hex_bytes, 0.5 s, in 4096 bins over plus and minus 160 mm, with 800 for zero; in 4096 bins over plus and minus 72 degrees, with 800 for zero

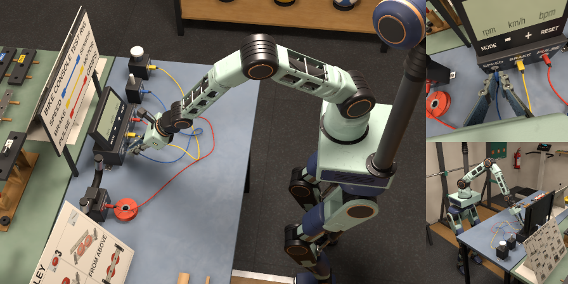R -327 1465 1034, -65 76 11, 15 -1 99, 11. Base. Camera 1523, -3 81 58, 100 4 0

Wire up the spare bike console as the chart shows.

84D7FB83E800800800FFF800800800
